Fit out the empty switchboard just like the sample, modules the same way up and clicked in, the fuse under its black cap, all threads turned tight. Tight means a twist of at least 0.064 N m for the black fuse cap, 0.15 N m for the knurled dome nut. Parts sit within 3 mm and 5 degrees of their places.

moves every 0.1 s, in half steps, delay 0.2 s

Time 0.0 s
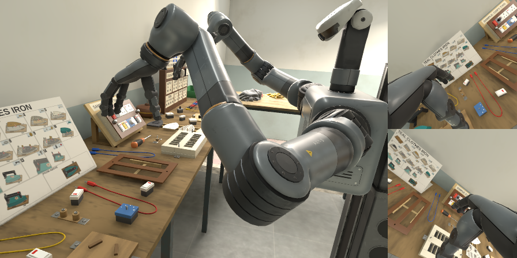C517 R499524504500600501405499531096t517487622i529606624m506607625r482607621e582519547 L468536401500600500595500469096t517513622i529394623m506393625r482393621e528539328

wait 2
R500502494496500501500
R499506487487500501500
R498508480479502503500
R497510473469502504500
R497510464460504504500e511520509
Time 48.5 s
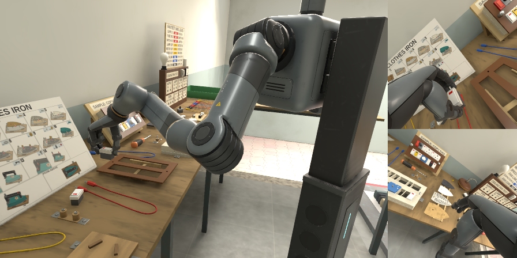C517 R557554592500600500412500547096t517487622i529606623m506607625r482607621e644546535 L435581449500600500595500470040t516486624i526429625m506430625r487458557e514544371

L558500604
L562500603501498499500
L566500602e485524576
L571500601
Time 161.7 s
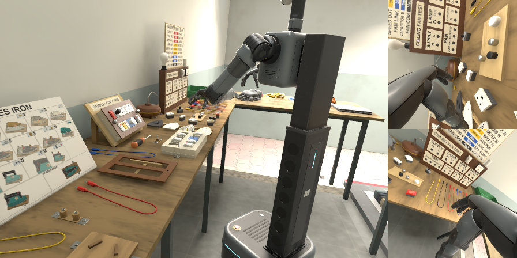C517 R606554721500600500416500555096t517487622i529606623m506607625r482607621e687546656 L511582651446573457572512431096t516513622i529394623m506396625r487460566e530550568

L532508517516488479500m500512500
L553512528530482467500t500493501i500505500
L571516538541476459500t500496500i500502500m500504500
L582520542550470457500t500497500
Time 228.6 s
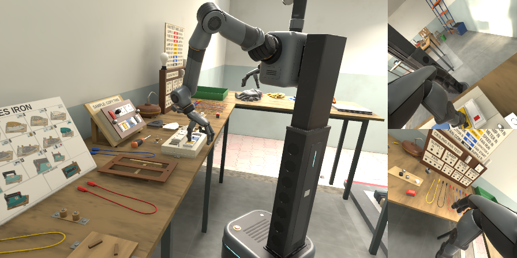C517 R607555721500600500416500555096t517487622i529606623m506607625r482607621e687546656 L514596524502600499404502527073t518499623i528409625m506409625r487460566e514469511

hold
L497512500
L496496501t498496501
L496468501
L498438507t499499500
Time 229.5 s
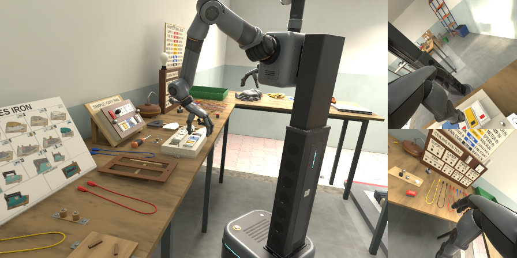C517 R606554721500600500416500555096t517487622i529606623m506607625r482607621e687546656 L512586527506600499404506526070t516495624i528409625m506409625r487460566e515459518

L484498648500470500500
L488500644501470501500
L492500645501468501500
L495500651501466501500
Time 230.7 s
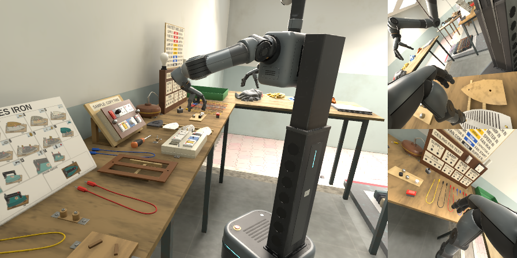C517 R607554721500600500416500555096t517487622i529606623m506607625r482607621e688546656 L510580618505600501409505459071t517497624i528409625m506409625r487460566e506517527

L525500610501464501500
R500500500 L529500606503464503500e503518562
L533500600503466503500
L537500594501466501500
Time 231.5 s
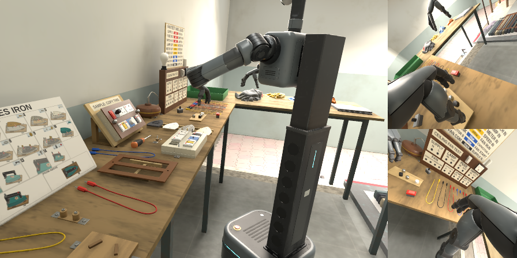C517 R606554721500600500416500555096t517487622i529606623m506607625r482607621e687546656 L523580665502600501441502419071t517497624i528409625m506409625r487460566e508529558

L554500570503466503500
L557500565501466501500
L560504559501466501500
L563508554501466501500
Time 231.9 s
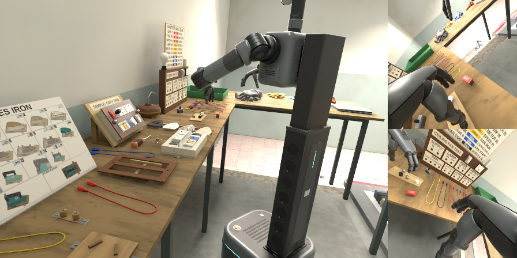C517 R606554721500600500416500555096t517487622i529606623m506607625r482607621e687546656 L533580681501600500464501407071t517497624i528409625m506409625r487460566e514533570

L559518544501470501500
L552534533500474500500
L535548520501482501500
L518554511501492501500
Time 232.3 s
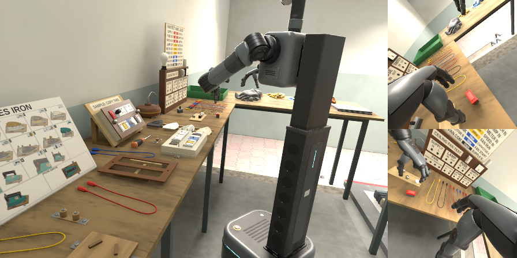C517 R606554721500600500416500555096t517487622i529606623m506607625r482607621e687546656 L546582693501600500488500401071t517497624i528409625m506409625r487460566e523538581

L507544502
L503528500
L500516500
hold
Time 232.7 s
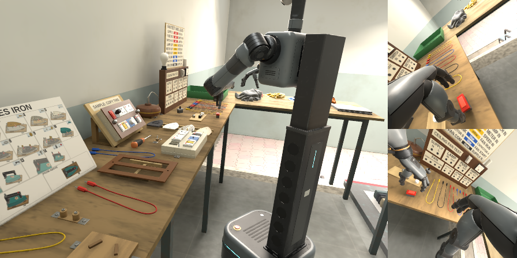C517 R606554721500600500416500555096t517487622i529606623m506607625r482607621e687546656 L551592696501600499496500400071t517497624i528409625m506409625r487460566e530542584

hold
L499506499t500502499i500502500m500501500
L499514499500498500500t500498499i499506500m500505500
L500526500t500497500
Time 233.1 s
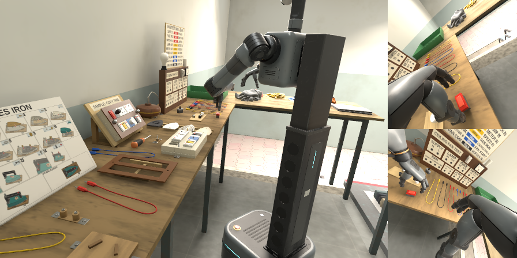C517 R606554721500600500416500555096t517487622i529606623m506607625r482607621e687546656 L552594696501600500496500400071t517497624i528409625m506409625r487460566e531542584

L500536500t500495500i499506500m500505500
L500540500t500494500i499505500m500505500
L499536501501498501500i500505500m500505500
L497526500t500495500i500505500m500505500
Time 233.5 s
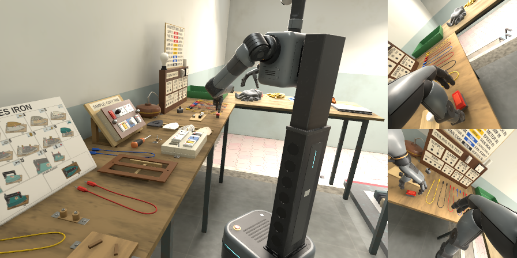C517 R606554721500600500416500555096t517487622i529606623m506607625r482607621e687546656 L551599696501600500497500400064t517495624i527415625m506414625r487460566e532544584

L499514499t500495500i500505500m500505500
Lt500495500i500505500m500505500
L500502500t500496500i500505500m500505500
Lt500496500i500505500m500505500
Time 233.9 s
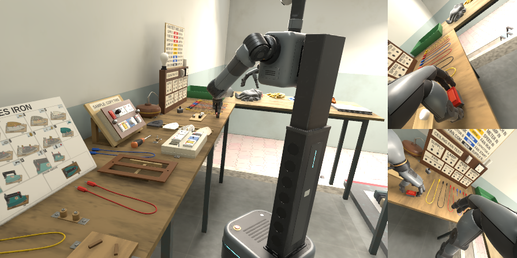C517 R606554721500600500416500555096t517487622i529606623m506607625r482607621e687546656 L551605696500600500498500400052t517489623i526421625m506420625r487460566e534545584

Lt500496500i500505500m500505500
Lt500501500i500502500m500505500
Lt500497500m500501500
Lt501489499i500504500m500504499r500500498
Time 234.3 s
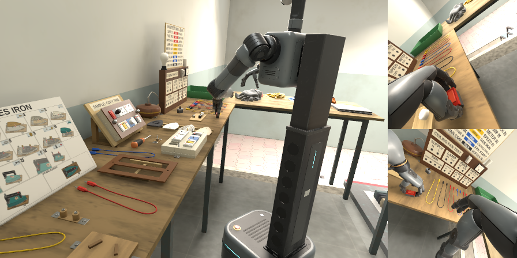C517 R606554721500600500416500555096t517487622i529606623m506607625r482607621e687546656 L551605697500600500498500400043t517485624i526427625m506426625r487460566e535545584

L500496500t501481497i499507498m500506497r500500497
L500482500t501480497i499508498m500508497
L500464500t501480497i499511498m500510497r500500497
L499440499r500500497
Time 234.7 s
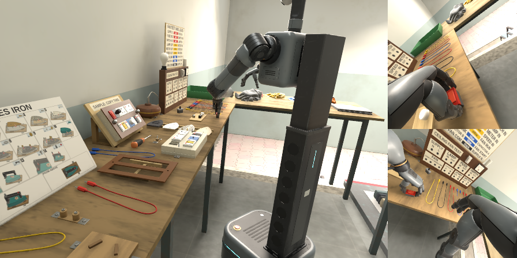C517 R606554721500600500416500555096t517487622i529606623m506607625r482607621e687546656 L551605696500600500498500400040t517483623i526427625m506426624r487460564e534545584

L495420494500502500500e468478497
L479418484500510500500r500500497
L460424471500516500500
L441446454499524499500
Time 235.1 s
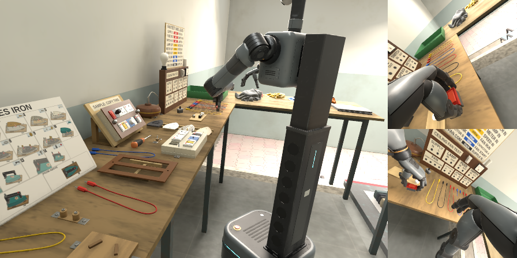C517 R606554721500600500416500555096t517487622i529606623m506607625r482607621e687546656 L550590696500600501496501400040t516483624i526428625m506427624r487460561e530542583

L426470437499530499500t502480496r500499498
L421488429499534499500
L423498425499534499500
L425500422500534500500r500499499
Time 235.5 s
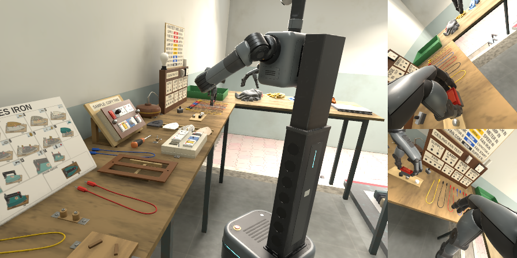C517 R606555721500600500416500555096t517487622i529606623m506607625r482607621e687546656 L536580684500600501477501403040t516483624i526428625m506427624r487459559e518536574

L429502416500536500500
L433502412497536500500
L436502410497534500500
L439500407499534499500
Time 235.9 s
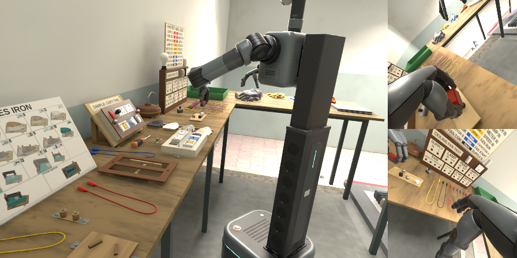C517 R606554721500600500416500555096t517487622i529606623m506607625r482607621e687546656 L521580667500600501452501412040t516483624i526428625m506427624r487458557e509529559

L442500401499534499500
L445502396499534499500
L448502393499534499500
L449502389499536499500
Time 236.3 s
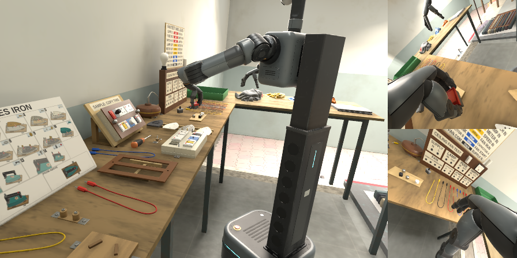C517 R606554721500600500416500555096t517487622i529606623m506607625r482607621e687546656 L508580646500600501431501427040t516483624i526428625m506427624r487458557e505523545

L454502385497536500500
L460502382497534500500
L461502378499534499500e504458445
L466502374499534499500
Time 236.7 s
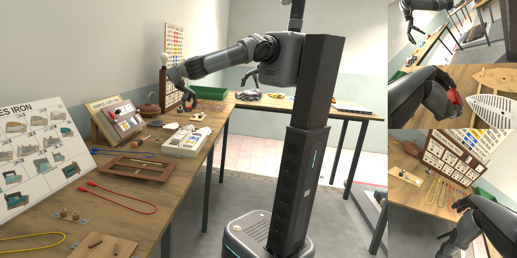C517 R606554721500600500416500555096t517487622i529606623m506607625r482607621e687546656 L497580621500600501415500448040t516483624i526428625m506427624r487458557e505517532

L467502370499534499500
L472502366499534499500
L475502363499534501500
L479502359499534501500
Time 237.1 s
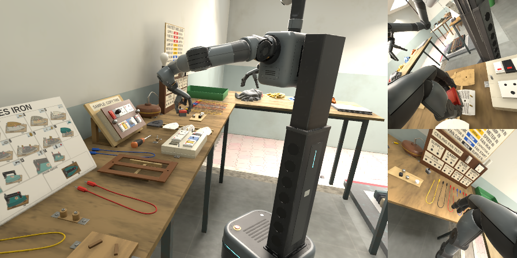C517 R606554721500600500416500555096t517487622i529606623m506607625r482607621e687546656 L490581593501600501404501472040t516483624i526428625m506427624r487458557e506507519

Re500500500 L481500355499534499500e517422465
L485500351499536499500e515408481
R501500501 L488502351497536500500e517410489
L492512352497532500500e514420503
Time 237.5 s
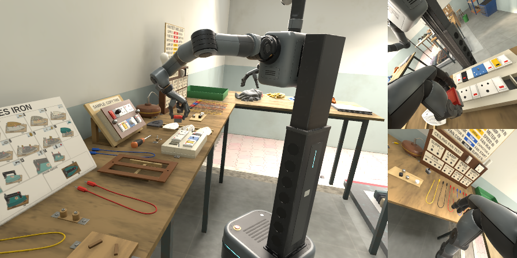C517 R606554721500600500416500555096t517487622i529606623m506607625r482607621e687546656 L486581562501600502400501497040t516483624i526428625m506427624r487458557e510492509

L496524363499528499500
L496536395500522500500
L499544431499516501500
R499500499 L502538463
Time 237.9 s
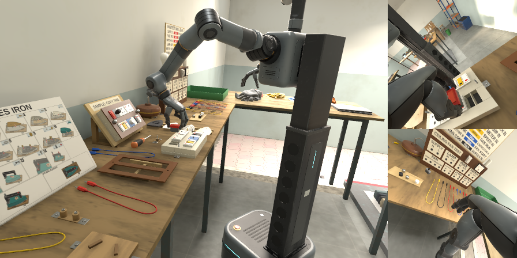C517 R607554721500600500416500555096t517487622i529606623m506607625r482607621e687546656 L485585532501600501402501520040t516483624i526428625m506427624r487458557e513475509

L500524489
R500500500 L500510500
hold
hold
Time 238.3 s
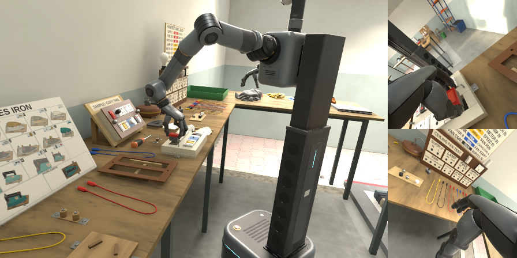C517 R606554721500600500416500555096t517487622i529606623m506607625r482607621e687546656 L485592525501600501403501525040t516483624i526428625m506427624r487458557e514479507

Lt503480496m500509498r500499499
hold
L499504499
L499506499497498500500
